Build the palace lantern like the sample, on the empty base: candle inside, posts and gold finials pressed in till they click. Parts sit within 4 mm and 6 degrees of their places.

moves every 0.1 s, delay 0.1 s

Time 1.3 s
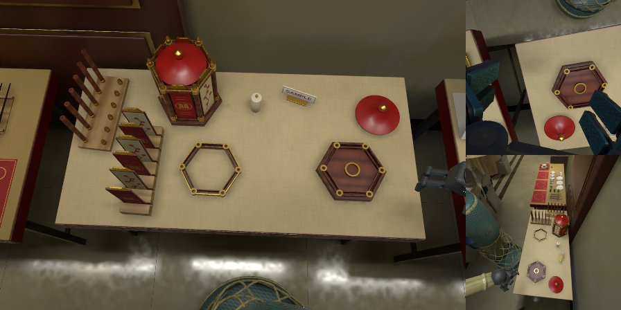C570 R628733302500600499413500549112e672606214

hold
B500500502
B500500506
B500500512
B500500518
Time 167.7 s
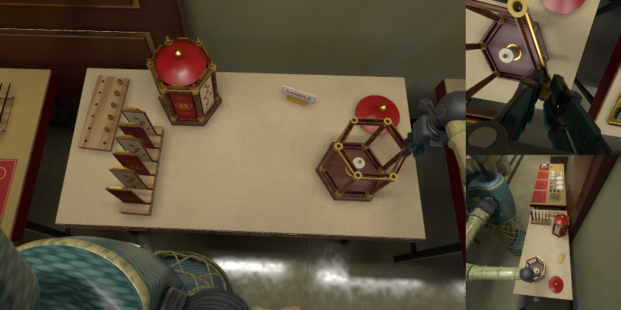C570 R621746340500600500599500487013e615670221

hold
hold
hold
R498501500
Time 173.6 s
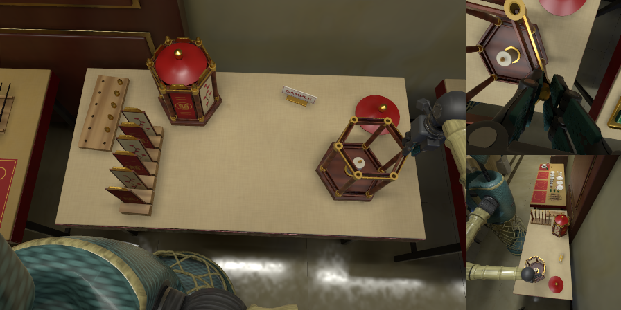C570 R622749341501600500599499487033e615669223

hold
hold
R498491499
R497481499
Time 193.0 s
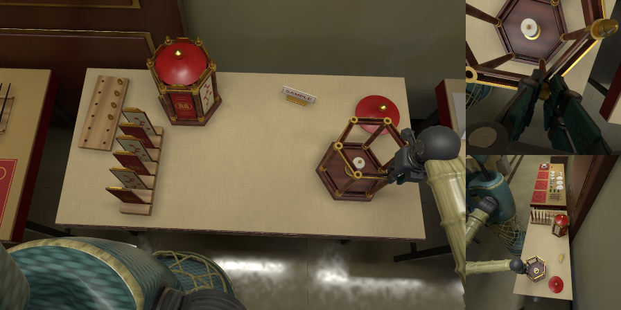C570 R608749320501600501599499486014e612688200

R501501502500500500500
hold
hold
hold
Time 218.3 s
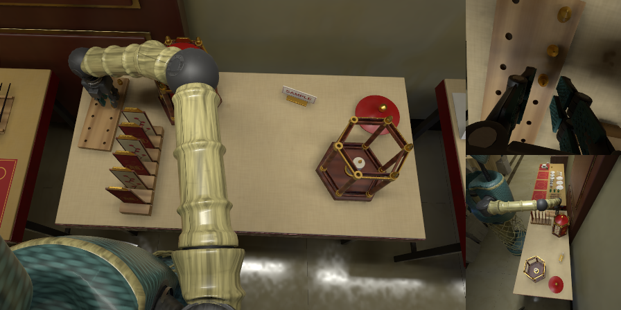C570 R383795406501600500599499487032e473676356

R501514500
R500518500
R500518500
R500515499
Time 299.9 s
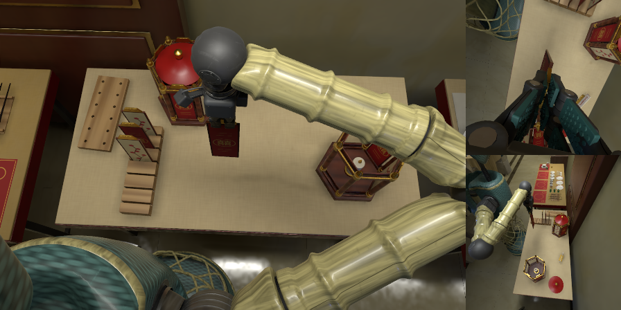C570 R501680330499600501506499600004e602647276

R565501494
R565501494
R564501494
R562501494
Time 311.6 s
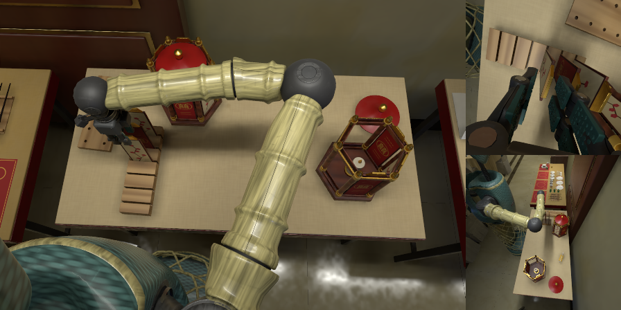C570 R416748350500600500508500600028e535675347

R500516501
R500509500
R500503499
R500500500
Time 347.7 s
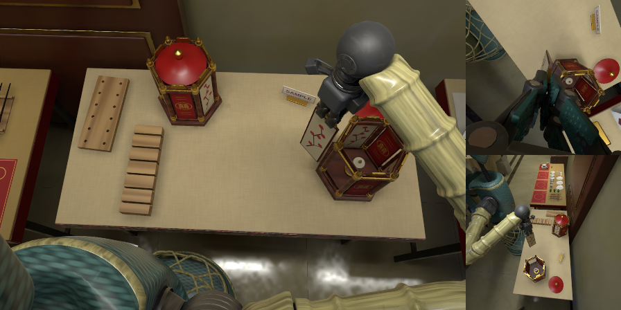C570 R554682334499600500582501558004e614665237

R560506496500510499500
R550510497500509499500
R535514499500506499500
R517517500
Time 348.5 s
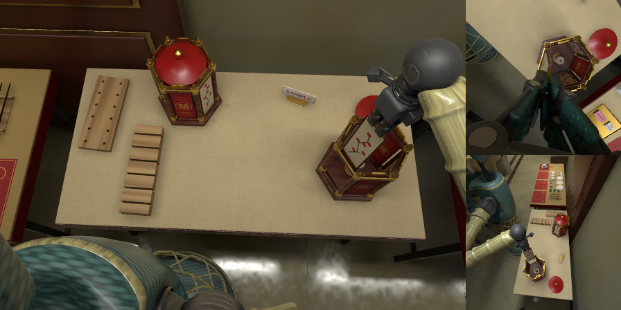C570 R577690332500600500589500546004e615670224

hold
hold
R499502500
R499504500
R499505500
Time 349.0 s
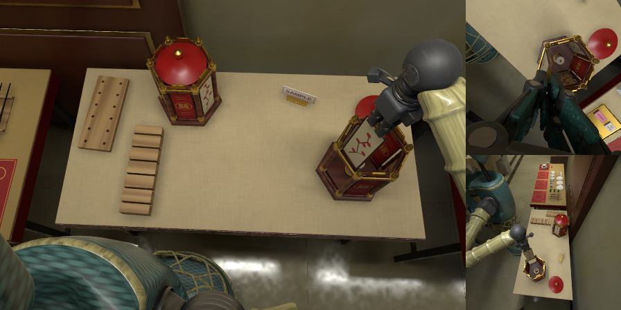C570 R577691332500600500589500546004e615670224

R499505500
R499504500
R499504500
R499504500
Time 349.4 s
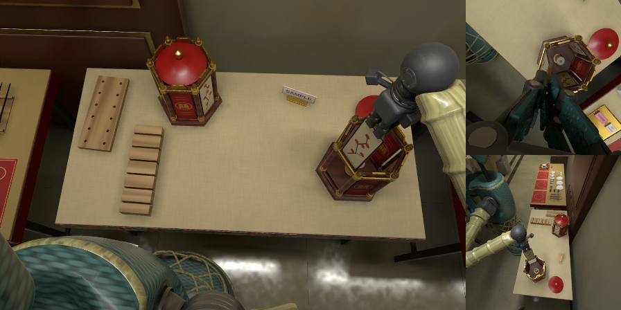C570 R577694332500600500589500546004e615671223

R499504500
R499504500
R499503500
R499501500500499500500
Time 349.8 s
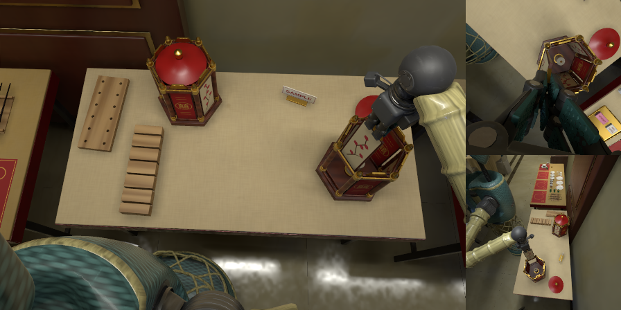C570 R577695332500600500589500546004e615671223

hold
R499499500500500500500
hold
R499506500
R499518500
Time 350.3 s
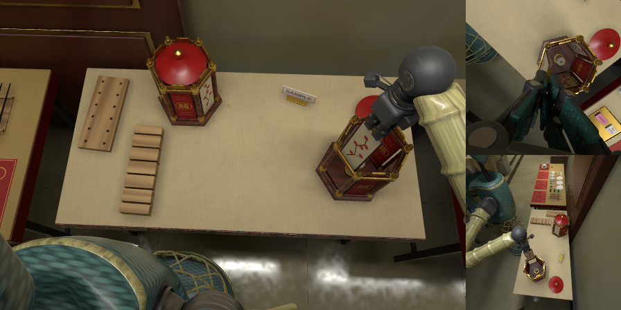C570 R577695332500600500588500547004e615671223

R499533500
R499545500
R499552500
R499554500
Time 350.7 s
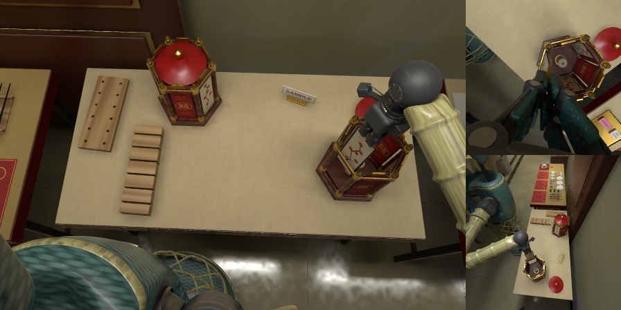C570 R577714332500600500588500547004e615674220

R499554500
R499554500
R499550499
R499540500
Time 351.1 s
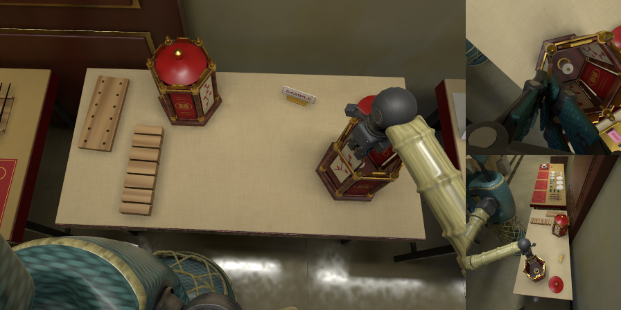C570 R577735332500600500588501547004e615677218

R499529500
R499519500
R499512500
R499509500
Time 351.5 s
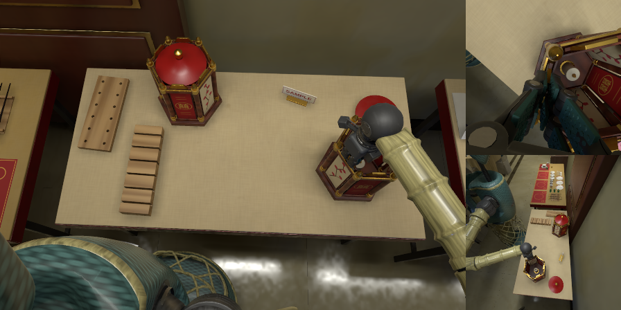C570 R577747332499600500589500547004e615678219

R499507500
hold
hold
R500503499
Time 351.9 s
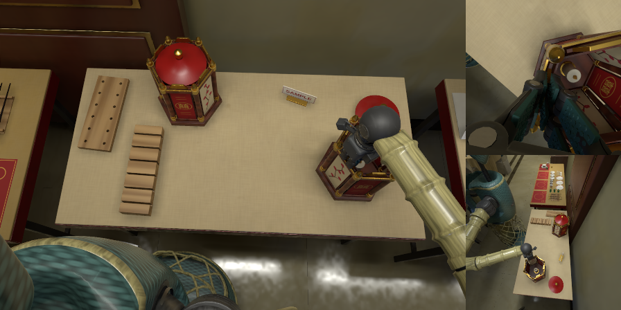C570 R577749332500600500589500547004e615678219

hold
R500500500
hold
hold
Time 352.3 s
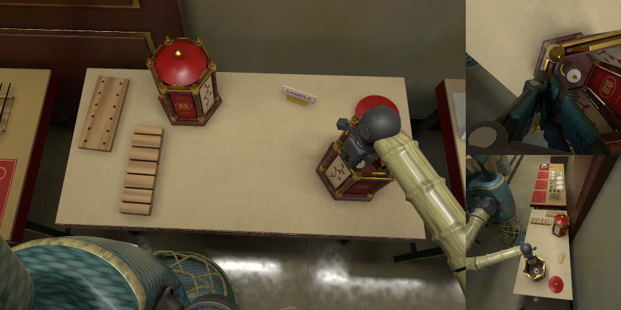C570 R577749332499600500588500547004e615678219

R499500500
R499499500
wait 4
R499499500500500500534
hold
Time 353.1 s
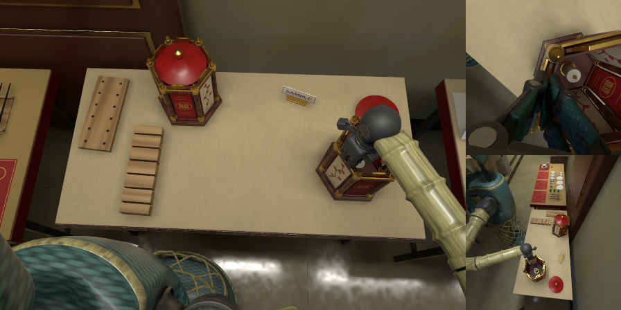C570 R577749332499600500588500547007e615678219

hold
hold
hold
hold
R499495500
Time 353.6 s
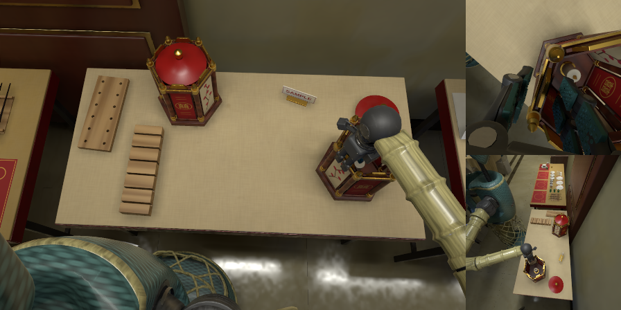C570 R577749332499600500588500547040e615678219

R499486499
R502474502
R507462507
R518461516
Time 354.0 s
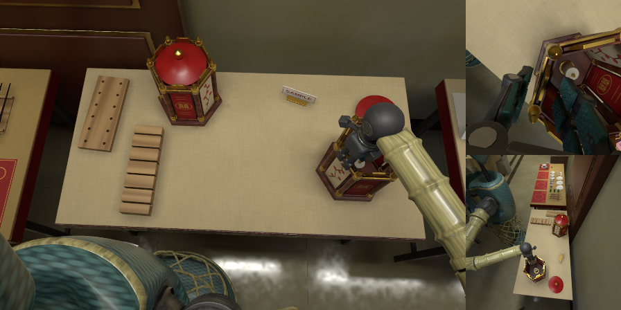C570 R578741333499600500588500547040e615677219

R531470527
R540483537
R542493543
R540498546500500499500
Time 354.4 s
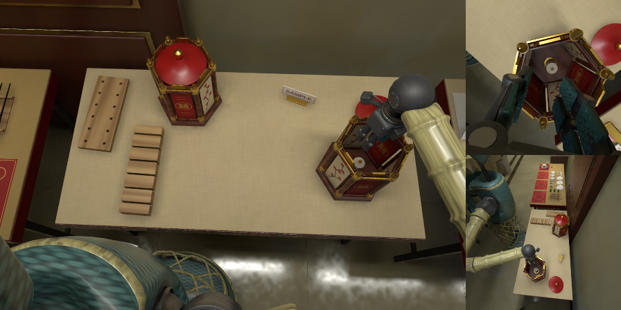C570 R594730348498600500588501547040e615673230

R537499549e497495545
R534500550e495496547
R532501550e493496548
R532505550e491497549
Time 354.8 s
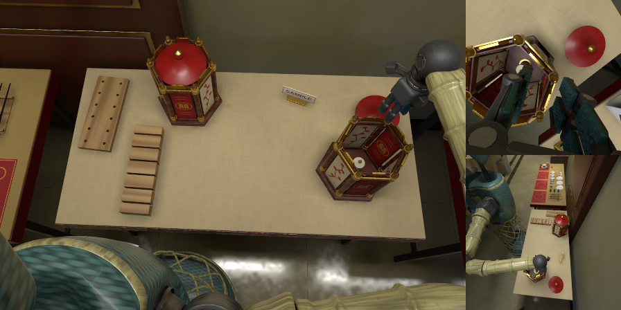C570 R608730367498600499588502547040e613671249

R531515549e489500550
R528528544501500498500e488505546
R523541537e489512541
R518550529e489517532
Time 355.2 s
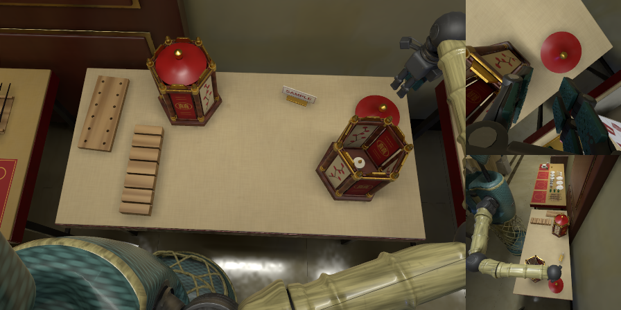C570 R622740388499600499588502547040e608673270

R514555521e491519528
R509559514
R505560510
R503560506
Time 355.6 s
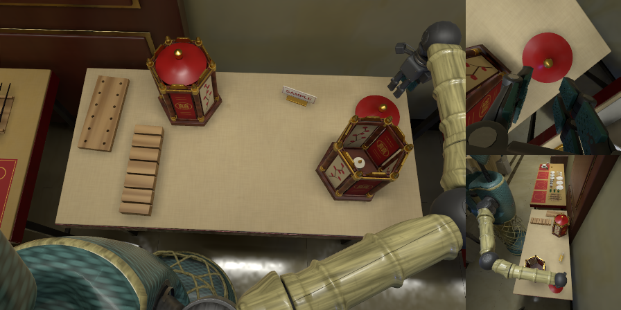C570 R627765396499600499588501547040e604682281

R502556503
R500545501
R500532499
R499519499
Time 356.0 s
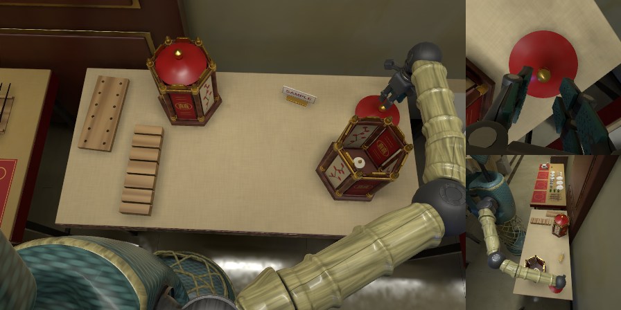C570 R628783397499600500588501547040e601690285

hold
R498501500
hold
hold
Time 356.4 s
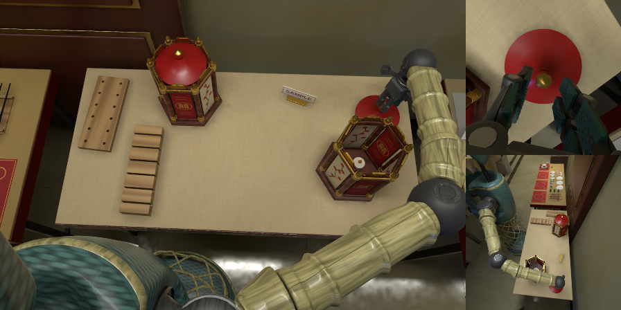C570 R628787397500600500588500547040e601691286

hold
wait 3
R498507500
R497514501
R497519501
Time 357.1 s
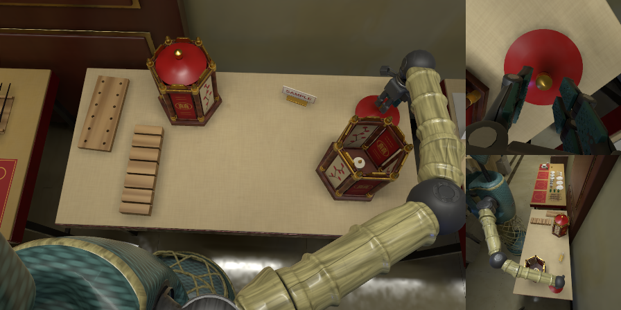C570 R627791397500600500588500547040e600692287

R499519500e496511504
R500515499e497510503
R499510500e498508502
R498505500
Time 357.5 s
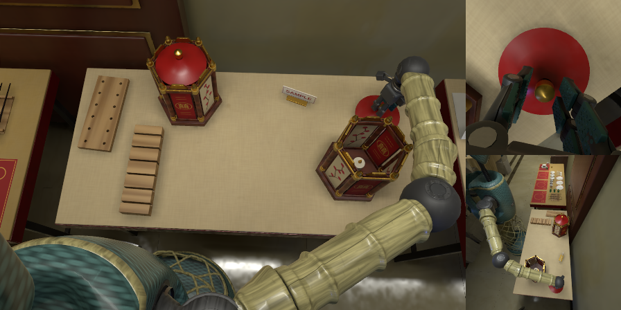C570 R627797397500600500588500547040e598696288

hold
R500498500
hold
R499499500500500500460
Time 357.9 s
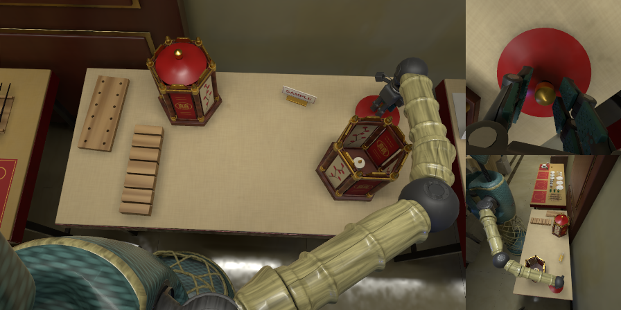C570 R627797397500600500588500547040e598696288

hold
hold
hold
R499497500
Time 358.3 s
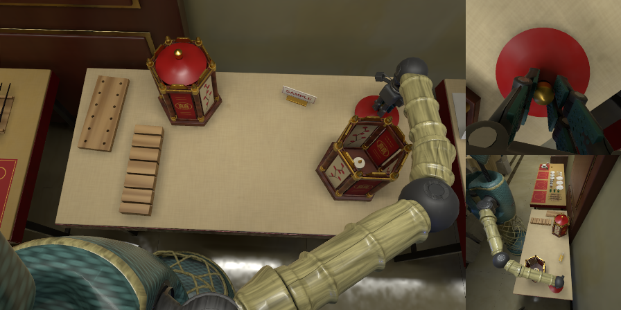C570 R627797397500600500588500547023e598696288

R499487500
R500474500
R499459500
R498448499
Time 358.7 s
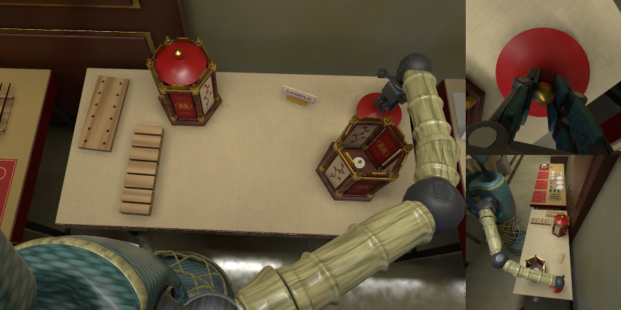C570 R627788397500600500588500547023e600692286

R499439499
R499437499
R499436499
R497436499
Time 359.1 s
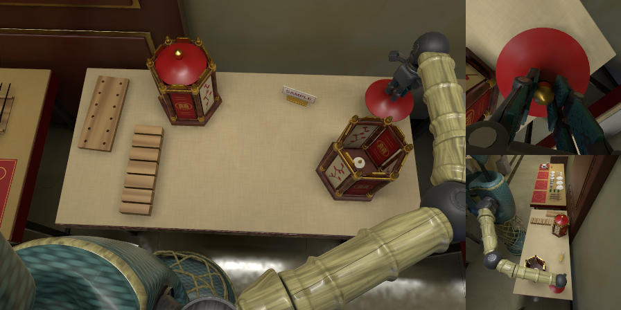C570 R627761397500600501588500547023e604680281

R497436498e504481493
R497436497
R497437496
R493441491
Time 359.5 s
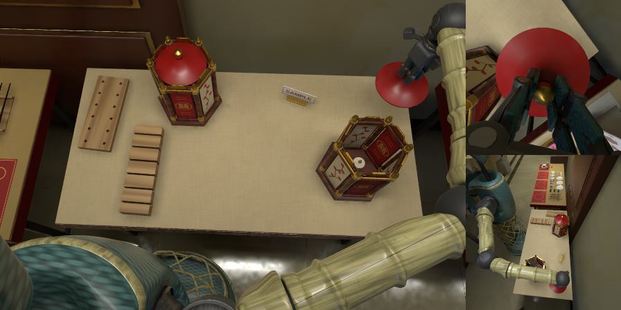C570 R626734395500600501588500547023e605671277

R484460475
R475481457
R471494447
R469499445e514507446
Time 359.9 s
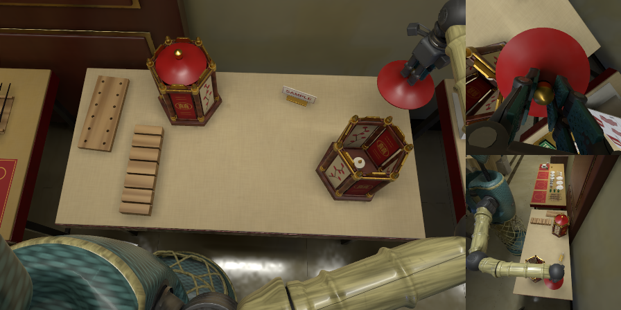C570 R617723380501600501588499547023e611668259

R468500446e511509448
R467501446e508508450
R467499446e506507452
R468501447e504509453
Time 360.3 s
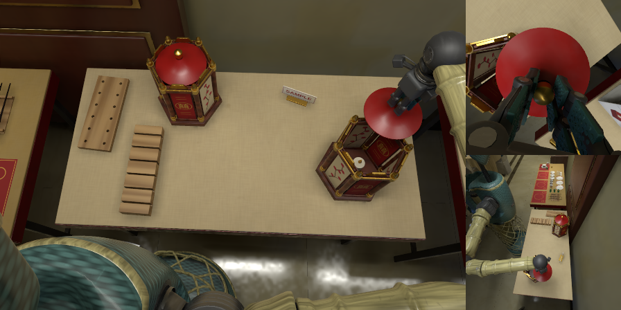C570 R603723354501600501588499547023e615672237

R473508457
R480516469
R490519484
R497518495
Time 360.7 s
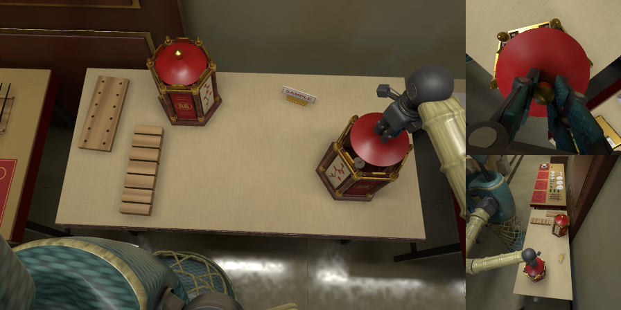C570 R596730343500600500588500547023e615674224

R500510499
hold
R499499500
hold
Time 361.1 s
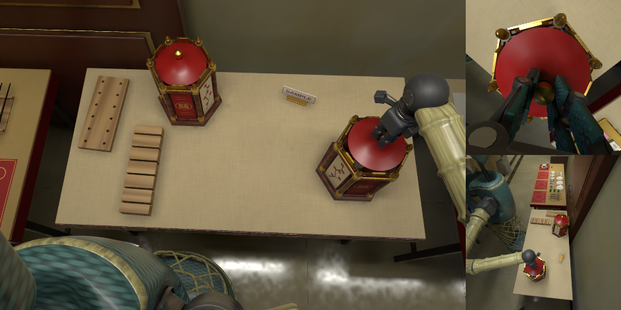C570 R597732342500600500588500547023e615675224

hold
hold
R497498500
hold
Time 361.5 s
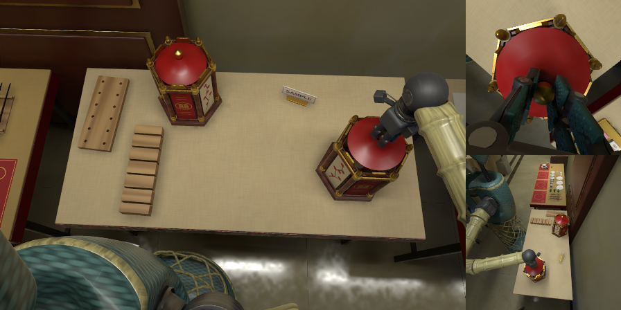C570 R596732343500600500588500547023e615675224

hold
hold
R500500500
R500501499
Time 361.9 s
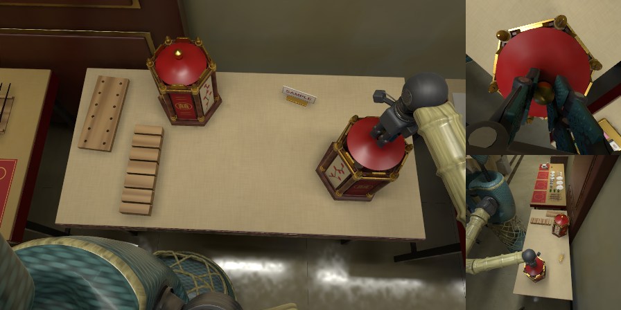C570 R596732343500600500588500547023e615675224

R501501499
R500502499
R499503499
R499504499
